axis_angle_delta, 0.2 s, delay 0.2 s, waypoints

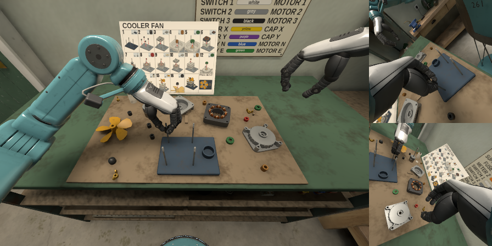R 494 -288 202, 0 0 -100, 71 70 0, 30, tips 15 24 124, 23 69 125, 6 69 125. L 450 53 100, -2 -2 -100, 9 100 -2, 4, tips 16 -37 124, 24 -56 125, 5 -56 125. Base. Head 0 48. Camera 199 0 399, 67 0 -74, 0 -100 0

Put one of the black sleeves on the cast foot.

right position: 0.0 0.0 0.0; rotation: -0.60 -0.74 -0.29 0.5; gripper: 3.0; thumb: 0.0 0.0 0.0; index: 0.0 0.0 0.0; middle: 0.0 0.0 0.0
left position: 0.0 0.0 -5.0; rotation: 0.56 0.73 -0.40 0.2; gripper: 0.0; thumb: 0.1 -1.6 -0.6; index: -0.2 0.8 -0.3; middle: 0.0 0.8 -0.4
base: 0.0 -0.1 0.0
head: 0.6 -0.1
